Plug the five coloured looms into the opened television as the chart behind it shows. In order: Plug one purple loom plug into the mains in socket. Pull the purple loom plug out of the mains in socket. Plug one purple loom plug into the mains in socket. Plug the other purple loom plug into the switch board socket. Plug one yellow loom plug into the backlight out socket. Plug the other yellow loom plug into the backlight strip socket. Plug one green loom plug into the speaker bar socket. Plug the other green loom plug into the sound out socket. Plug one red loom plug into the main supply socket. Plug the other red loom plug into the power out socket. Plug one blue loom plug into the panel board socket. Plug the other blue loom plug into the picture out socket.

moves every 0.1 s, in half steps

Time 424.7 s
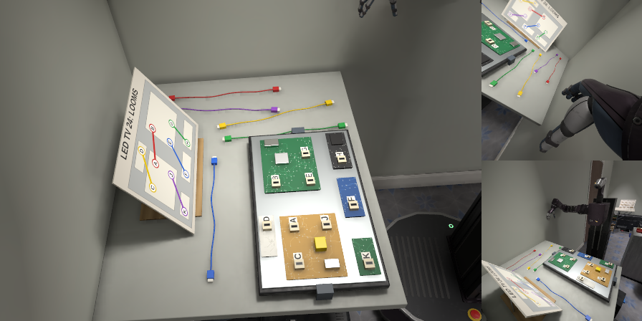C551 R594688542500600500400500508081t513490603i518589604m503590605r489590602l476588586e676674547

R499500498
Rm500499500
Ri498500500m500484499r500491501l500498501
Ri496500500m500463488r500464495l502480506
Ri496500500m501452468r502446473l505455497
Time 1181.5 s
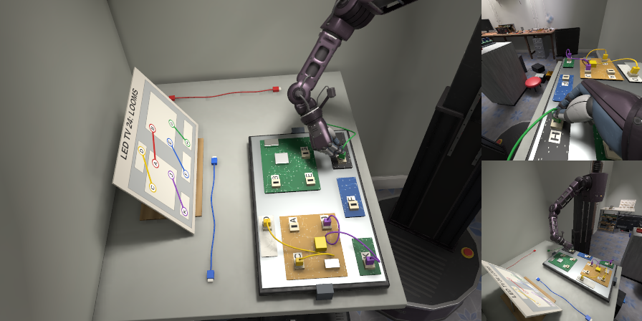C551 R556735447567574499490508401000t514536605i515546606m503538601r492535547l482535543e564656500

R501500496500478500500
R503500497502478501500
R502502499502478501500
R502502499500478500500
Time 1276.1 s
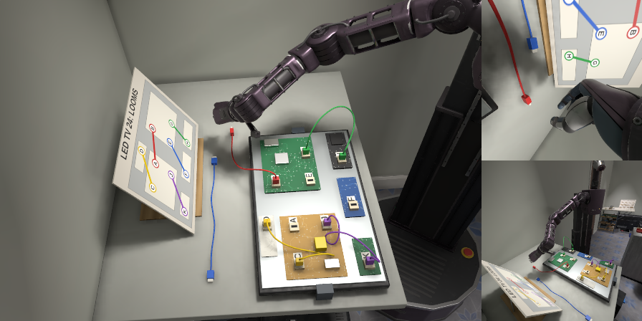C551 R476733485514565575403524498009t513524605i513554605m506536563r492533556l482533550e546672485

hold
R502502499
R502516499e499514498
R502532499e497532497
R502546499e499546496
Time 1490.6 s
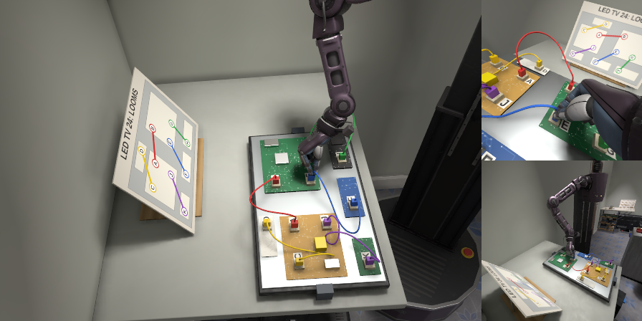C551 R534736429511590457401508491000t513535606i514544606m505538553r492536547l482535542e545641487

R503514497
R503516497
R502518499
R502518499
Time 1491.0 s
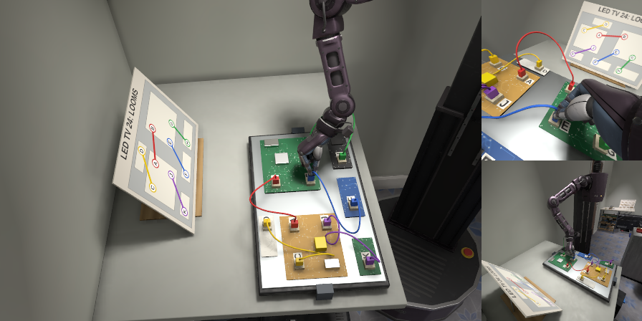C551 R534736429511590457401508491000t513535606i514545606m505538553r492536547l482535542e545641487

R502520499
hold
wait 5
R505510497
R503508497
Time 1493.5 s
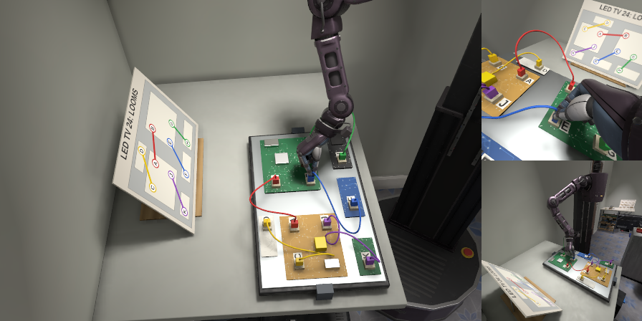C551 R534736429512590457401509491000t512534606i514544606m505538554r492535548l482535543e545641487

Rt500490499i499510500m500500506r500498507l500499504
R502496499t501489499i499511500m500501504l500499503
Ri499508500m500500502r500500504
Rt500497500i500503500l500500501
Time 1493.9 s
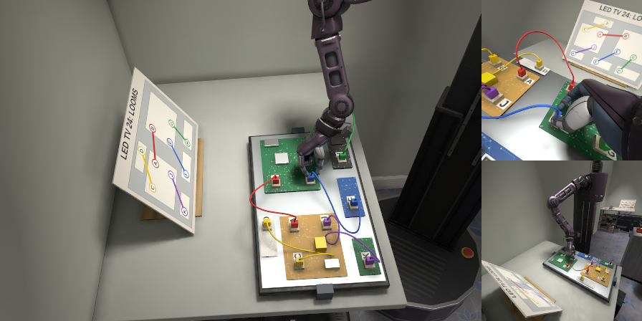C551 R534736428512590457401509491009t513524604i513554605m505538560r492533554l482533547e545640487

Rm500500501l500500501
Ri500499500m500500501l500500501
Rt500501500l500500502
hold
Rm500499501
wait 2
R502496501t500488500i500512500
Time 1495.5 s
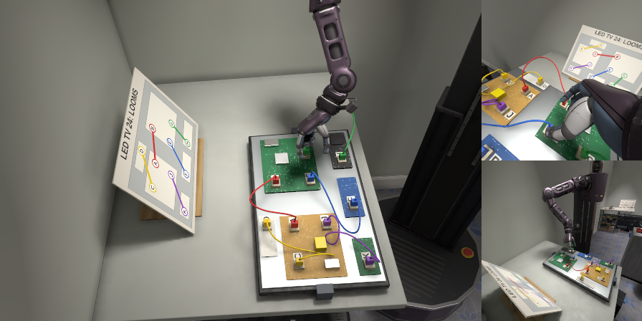C551 R533715430510590457402503483035t513506605i513572605m505536562r492534555l482533550e543626495

R506400481498478514500
R504406480498478514500
R505420485497480511500
R504442487497484510500
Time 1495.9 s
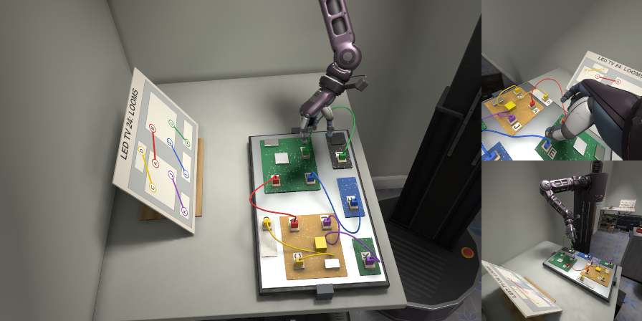C551 R534696427508590457405493468035t513506605i513572605m505536562r492534555l482533550e544614500

R503464490498490506500
R502484494
R501494496
hold
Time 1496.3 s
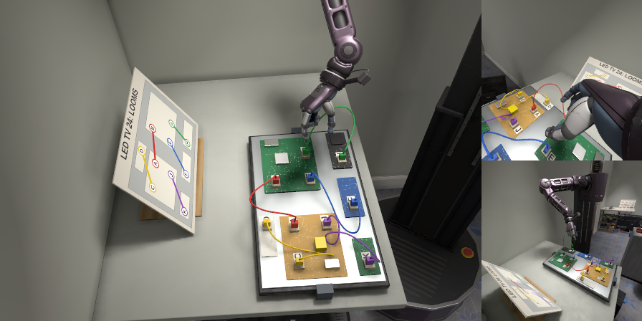C551 R534693426508590457406491466035t513506605i513572605m505536562r492534555l482533550e544611502

hold
hold
hold
hold
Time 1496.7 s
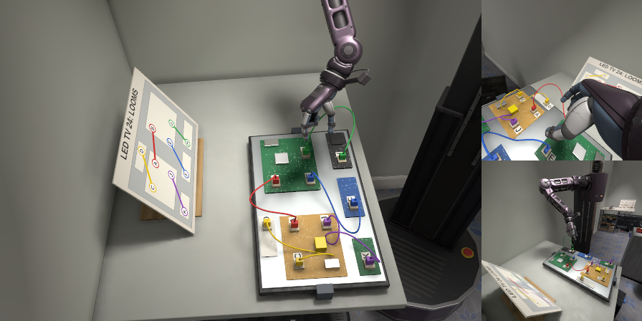C551 R534693426508590457406491466035t513506605i513572605m505536562r492534555l482533550e544611502

hold
hold
hold
hold
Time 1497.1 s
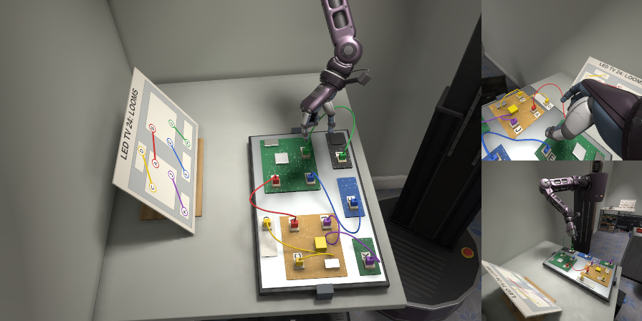C551 R534693426508590457406491466035t513506605i513572605m505536562r492534555l482533550e544611502

done
